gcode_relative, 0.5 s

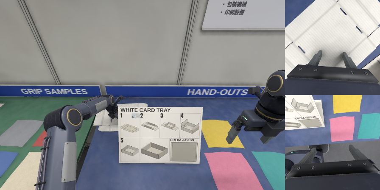R 330 -360 1113, 0 0 -100, 0 -100 0, 110. L 694 153 818, 24 -22 -94, -67 -74 0, 69. Base. Camera 59 -1 1510, 80 0 -61, 0 -100 0

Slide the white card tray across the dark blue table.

T2 G91 G1 X-4.1 Y9.1 Z0.7 A2.2 B2.1 C8.5 S69.0
